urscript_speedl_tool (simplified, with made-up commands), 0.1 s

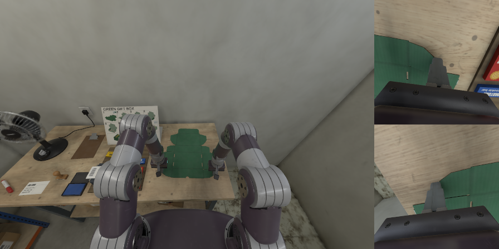R 178 802 378, 1 100 -1, -100 1 3, 0. L -168 781 386, -2 100 0, -100 -2 3, 0. Base. Camera 815, 0 69 73, 100 0 0

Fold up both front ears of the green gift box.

right: speedl(in_tool([0.000, 0.000, 0.000, 0.00, 0.00, 0.00]), a=5)
right: rq_move(254)
left: speedl(in_tool([0.004, -0.094, -0.075, 0.00, 0.00, 0.00]), a=5)
left: rq_move(254)
set_base([0.000, 0.000, 0.00])
